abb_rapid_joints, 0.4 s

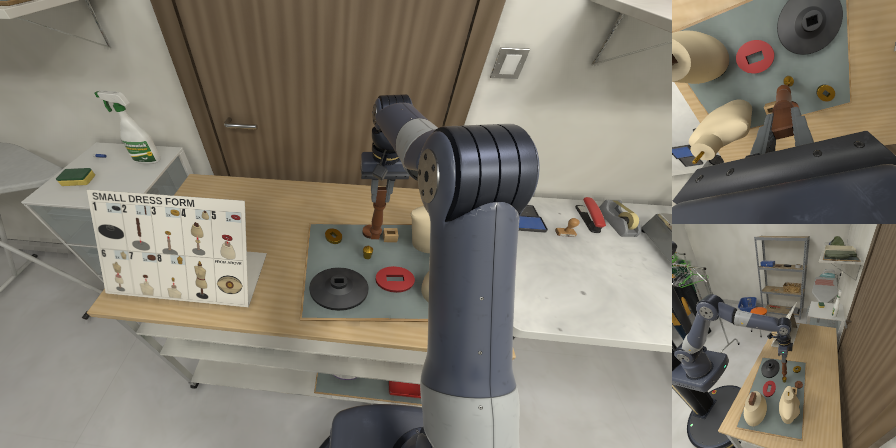R joints -10 44 57 0 79 5, 610 95 1055, 1 0 -100, -8 100 0, 23. Torso joints 529. Base. Head 5 46. Camera 22 161 1555, 69 6 -72, 9 -100 0
MoveAbsJ [-9.8,43.6,56.6,-0.1,79.3,5.3], vmax, fine, tool0;
g_MoveTo 23.5;
Set_torso [528.5];
Set_base [0.0,0.0,0.0];
Set_head [4.9,46.0];

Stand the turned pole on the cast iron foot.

MoveAbsJ [-17.9,33.9,72.2,0.1,73.7,13.4], vmax, fine, tool0;
g_MoveTo 0.0;
Set_head [4.8,46.0];
